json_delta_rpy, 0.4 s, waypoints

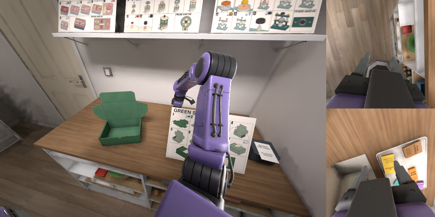R 320 -644 132, 3 1 -100, 18 -98 0, 74. L 484 112 166, 34 0 -94, -1 -100 0, 60. Base. Head -59 36. Camera 95 -75 619, 42 -69 -59, -86 -52 0

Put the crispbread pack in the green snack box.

{"right": {"position": {"x": -52.7, "y": -37.4, "z": -40.0}, "rotation": {"roll": -0.7, "pitch": 1.7, "yaw": 2.6}}, "left": {"position": {"x": 0.2, "y": -0.2, "z": -0.2}}}
